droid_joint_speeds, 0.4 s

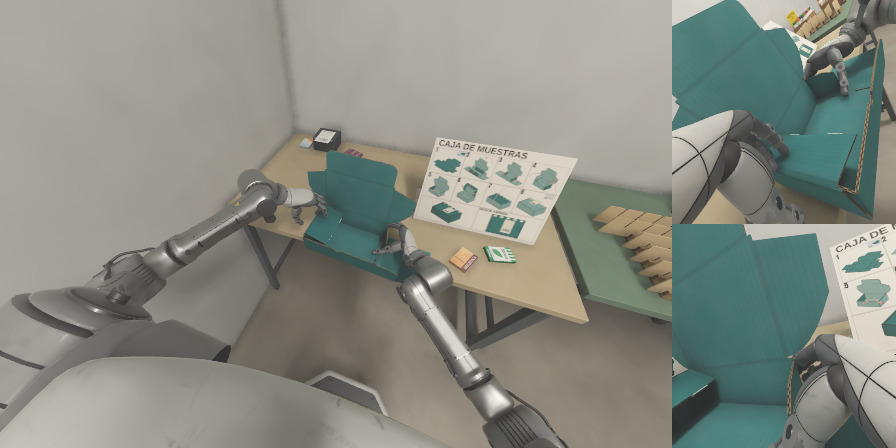R joints 15 14 -41 93 8 -20 70, 625 43 817, 20 83 -53, 96 -6 27, 99, tips 9 -8 133, 24 105 137, 7 111 135, -12 111 132. L joints 13 49 -20 118 58 -58 -11, 583 278 868, 17 -8 -98, -65 74 -18, 56, tips 12 -12 135, 24 -94 136, 2 -75 129, -12 -99 131. Torso joints 743. Base. Camera 125 28 1439, 61 22 -76, 33 -94 0

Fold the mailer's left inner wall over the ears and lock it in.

[0.00, 0.00, 0.00, 0.00, -0.01, 0.00, 0.00, 0.19, 0.000, 0.000, 0.000, 0.001, 0.008, 0.000, 0.000, 0.000, 0.000, 0.000, 0.000, 0.000, 0.21, 0.03, -0.05, -0.24, 0.55, -0.11, -0.53, 0.32, -0.001, 0.005, 0.001, -0.001, -0.006, 0.000, 0.012, -0.034, 0.004, 0.001, 0.005, 0.000, 0.002, 0.000, 0.000, -0.002]
